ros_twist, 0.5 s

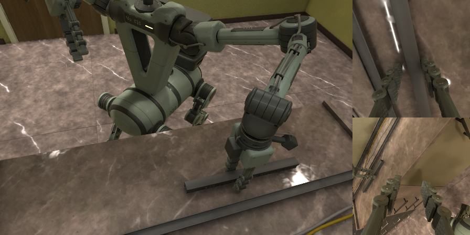R 455 83 177, 34 67 -66, -5 -69 -72, 38. L 446 568 24, 0 0 -100, -65 -76 0, 36. Camera 791 601 578, -56 -35 -75, -57 82 5

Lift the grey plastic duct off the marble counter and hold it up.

right_twist: {linear: {x: 0.000, y: 0.000, z: 0.000}, angular: {x: 0.00, y: 0.00, z: 0.00}}
right_gripper: {position: 0.038}
left_twist: {linear: {x: 0.000, y: 0.000, z: -0.007}, angular: {x: 0.00, y: 0.00, z: 0.00}}
left_gripper: {position: 0.036}
